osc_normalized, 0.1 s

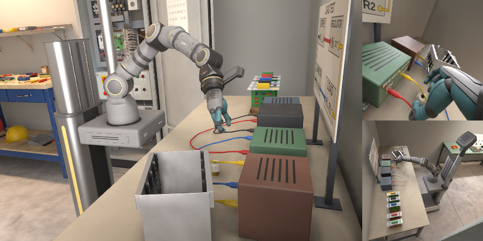R 554 -297 112, 34 -3 -94, -8 -100 0, 28, tips 13 11 92, 13 66 92, 5 36 59. Base. Camera 677 -992 372, -32 90 -31, 95 32 -7

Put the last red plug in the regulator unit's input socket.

[-0.004, 0.002, 0.000, 0.000, 0.000, 0.000, 0.19, 0.000, 0.002, -0.007, 0.000, 0.000, 0.000, 0.000, 0.000, 0.000, 0.000, 0.000, 0.000]
